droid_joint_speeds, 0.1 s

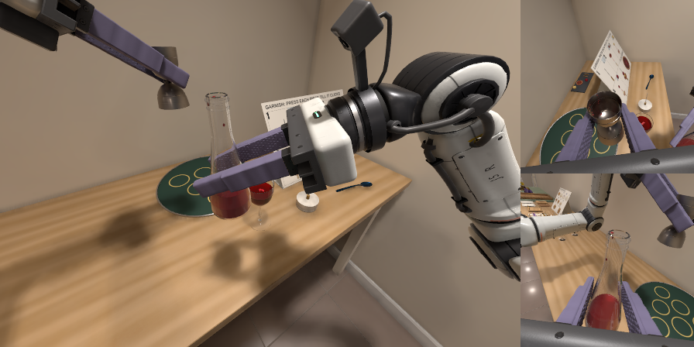R joints 71 28 -41 123 -85 67 1, 351 79 273, 4 91 -42, 100 -4 0, 48. L joints 90 45 -29 109 -93 99 24, 482 169 377, 63 -50 -59, -61 -79 2, 44. Torso joints 235. Base. Head 3 36. Camera 157 4 419, 80 4 -59, 4 -100 0

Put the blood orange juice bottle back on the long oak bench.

[-0.18, -0.35, -0.52, 0.10, -0.76, -0.28, 0.29, 0.71, 0.01, 0.00, 0.03, -0.03, 0.01, 0.03, -0.02, 0.74, 0.004, 0.000, 0.000, 0.00, 0.00, 0.00]
